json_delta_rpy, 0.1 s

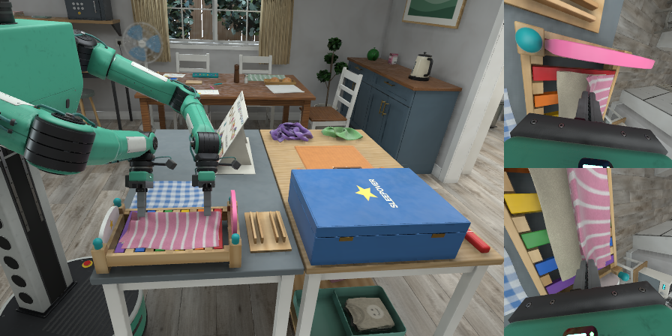R 455 -79 111, 17 -50 -85, 27 -81 53, 3. L 641 -21 112, 16 -49 -86, 27 -82 51, 2. Base. Camera 925 -773 688, -18 87 -47, 97 22 4

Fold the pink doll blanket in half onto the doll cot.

{"right": {"position": {"x": -1.3, "y": 5.6, "z": -3.5}, "rotation": {"roll": -1.2, "pitch": -0.6, "yaw": 0.0}, "grip": 0.05}, "left": {"position": {"x": -2.6, "y": 5.1, "z": -3.3}, "rotation": {"roll": -1.1, "pitch": -0.5, "yaw": -0.3}, "grip": 0.00}}
